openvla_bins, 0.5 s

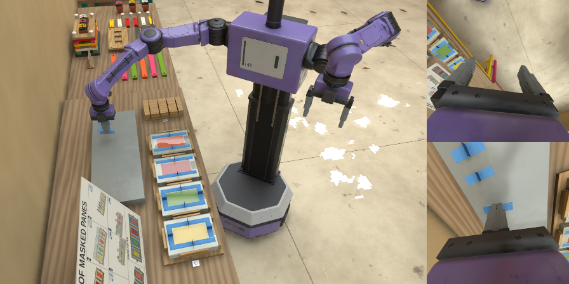R -465 -53 1514, -3 73 68, 100 -4 8, 0. L 325 -75 1021, -2 73 68, 89 33 -32, 94. Base. Camera 1054, 2 -73 -68

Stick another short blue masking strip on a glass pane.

175 152 102 126 179 175 0 128 128 128 128 128 128 255 128 128 128
